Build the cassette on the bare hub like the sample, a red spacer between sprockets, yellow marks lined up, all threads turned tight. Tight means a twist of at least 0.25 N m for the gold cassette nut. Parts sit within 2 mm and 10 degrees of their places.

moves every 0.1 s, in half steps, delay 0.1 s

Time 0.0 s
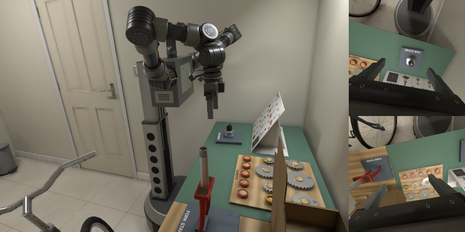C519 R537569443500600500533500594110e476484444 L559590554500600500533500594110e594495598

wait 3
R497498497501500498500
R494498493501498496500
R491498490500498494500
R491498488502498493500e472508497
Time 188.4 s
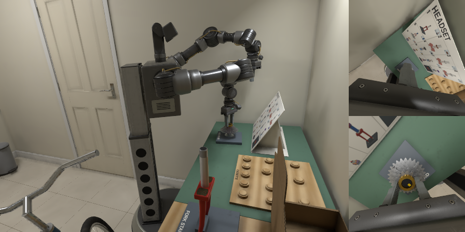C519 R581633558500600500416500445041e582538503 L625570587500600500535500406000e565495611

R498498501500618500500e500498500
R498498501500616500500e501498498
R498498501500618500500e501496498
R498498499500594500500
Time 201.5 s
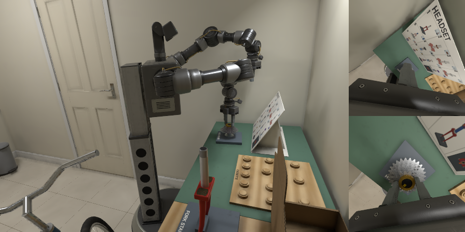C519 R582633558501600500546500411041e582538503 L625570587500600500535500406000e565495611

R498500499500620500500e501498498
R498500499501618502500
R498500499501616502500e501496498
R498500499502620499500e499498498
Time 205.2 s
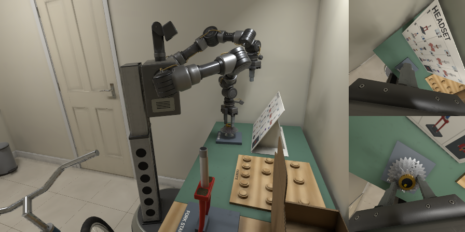C519 R581633558500600500553500415054e579526509 L625570587500600500535500406000e565495611

R499500498502382499500e502502493
R500500500502382499500e501496496
R500500500500382500500e499496502
R500498500500382500500e501502498
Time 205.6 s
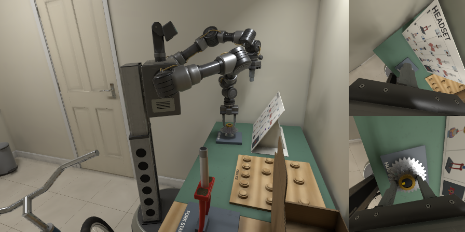C519 R581633558500600500600500493054e579525509 L625570587500600500535500406000e565495611

R500500500500382500500e501502498
R500500500500382500500e501504498
R500500500500382500500e499498502
R500500500500388500500e500502500
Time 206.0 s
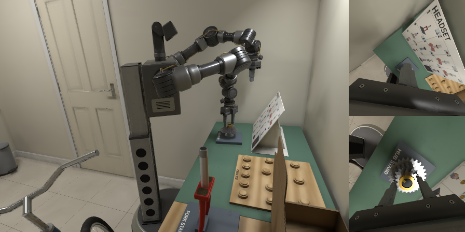C519 R581633558500600500572500569054e579526508 L625570587500600500535500406000e565495611

R500500500500428500500
R500500500500470500500
hold
hold
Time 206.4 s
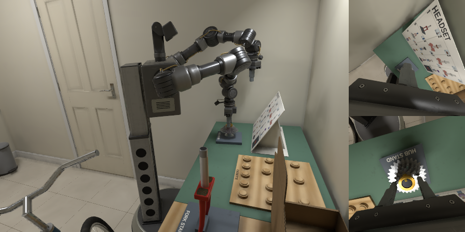C519 R581633558500600500536500593054e579526508 L625570587500600500535500406000e565495611

R498500501500502500476
hold
hold
hold
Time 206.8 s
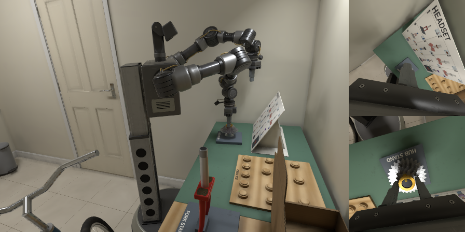C519 R581633558500600500537500593041e579526508 L625570587500600500535500406000e565495611

R500498500500508500500
R500498500500546500500
R500498500500588500500
R499500498500612500500
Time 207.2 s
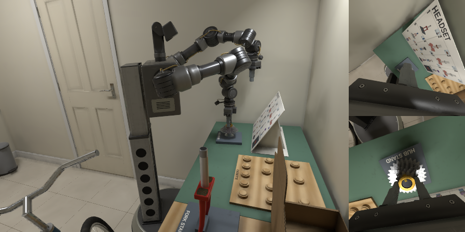C519 R581633558500600500548500588040e579527508 L625570587500600500535500406000e565495611

R499500498500618500500
R499500498500618500500
R499500498500620500500
R499500498500620500500
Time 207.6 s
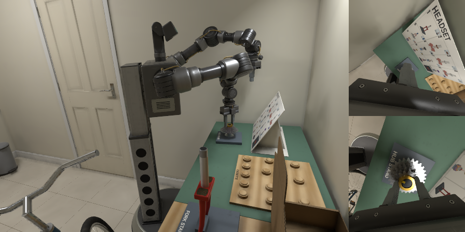C519 R581633558500600500599500516040e582535504 L625570587500600500535500406000e565495611

R498500499500620500500
R498500499500618500500e502520493
R498500499500618500500e500504500
R498500499500618500500e500502500
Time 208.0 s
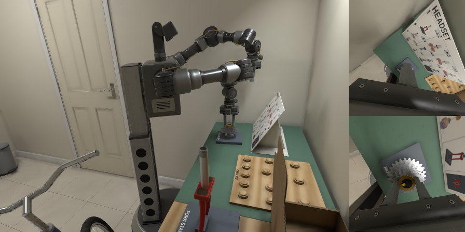C519 R581633558500600500577500437040e582539503 L625570587500600500535500406000e565495611

R498500499500618500500e501496498
R498500499500618500500
R498500499500618500500e501498498
R498500499500618500500e500502500
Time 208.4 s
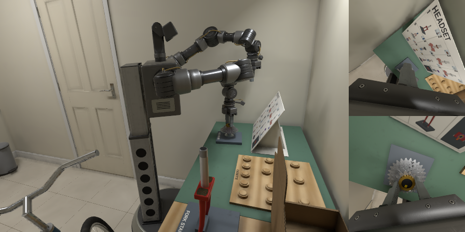C519 R582633558500600500505500400040e582539503 L625570587500600500535500406000e565495611

R498500499500618500500e502492499
R498498499500618500500e500498500
R498498501500618500500e501494498
R498498501502618499500e499504498
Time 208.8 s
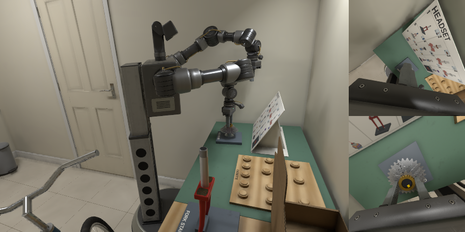C519 R582633558500600500437500422040e582539503 L625569587501600500535500406000e565494612

R498498501502620499500e499502498
R498498501502620499500e499502498
R498498501500618500500e500498500
R498498501500618500500e499498502
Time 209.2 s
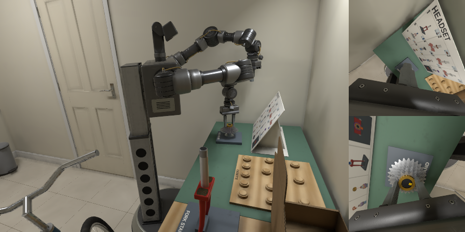C519 R581633558500600500400500506040e582539503 L625570587500600500535500406000e565495611

R498498501500610500500
R498498501500572500500
hold
R500498500500506500500
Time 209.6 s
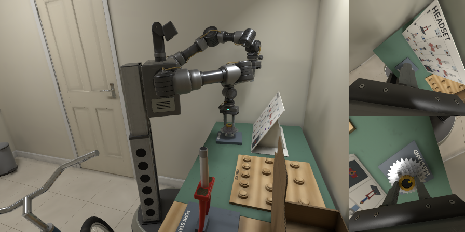C519 R581633558500600500421500562040e583541502 L625570587500600500535500406000e565495611

hold
hold
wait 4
R500498500500502500513
hold
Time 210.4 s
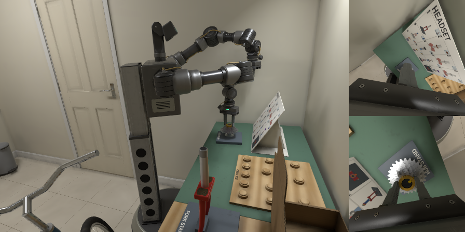C519 R581633558500600500423500563040e583541502 L625570587500600500535500406000e565495611

hold
hold
R500498500500474500500
R500498500500430500500e498478507
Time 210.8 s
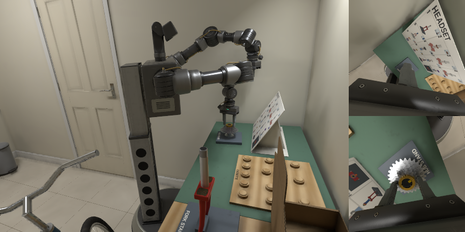C519 R581633558500600500422500563053e583541502 L625570587500600500535500406000e565495611

R500500500500396500500
R498500501500382500500
R498500501500382500500e495470512
R498500501500382500500
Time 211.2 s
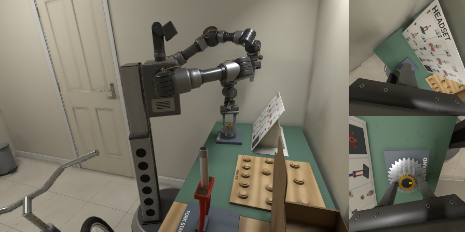C519 R581633558500600500401500486053e582535504 L625570587500600500535500406000e565495611

R500500500500382500500
R500500500500380500500e491468515
R500498500500382500500
R500498500500382500500
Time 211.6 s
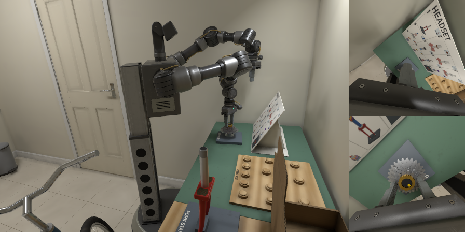C519 R581633558500600500444500417053e580528507 L625570587500600500535500406000e565495611

R500498500500408500500
R500500500502450499500
hold
hold
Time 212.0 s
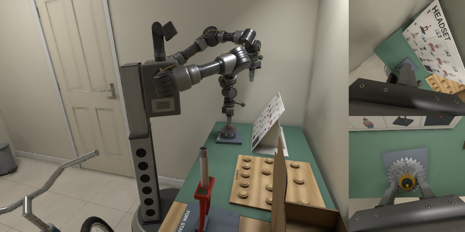C519 R581633558500600500484500401053e579526508 L625570587500600500535500406000e565495611

hold
R500498500500502500476
hold
hold
hold
